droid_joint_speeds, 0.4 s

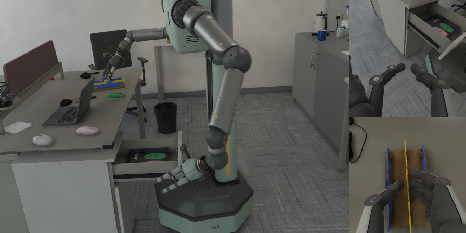R joints -16 56 25 78 -57 -10 136, 481 -638 281, 59 7 -80, 12 -99 0, 12, tips 0 -16 145, 23 14 147, 0 14 147, -23 14 147. L joints -48 61 4 64 -38 56 91, 209 537 173, 53 -63 -57, -77 -64 0, 9, tips 0 15 145, 23 -102 129, 0 -12 147, -23 -101 131. Torso joints 657. Base. Camera 358 1745 912, -12 -92 -38, -99 15 -6

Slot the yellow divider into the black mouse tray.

[0.08, -0.05, -0.12, -0.13, 0.09, 0.02, -0.12, 0.91, 0.000, 0.002, 0.000, 0.000, -0.004, 0.000, 0.000, -0.004, 0.000, 0.000, -0.004, 0.000, 0.00, 0.00, 0.00, 0.00, 0.00, 0.00, 0.00, 0.92, 0.000, 0.000, 0.000, 0.000, 0.000, 0.000, 0.000, 0.000, 0.000, 0.000, 0.000, 0.000, 0.000, 0.000, 0.000, 0.000]
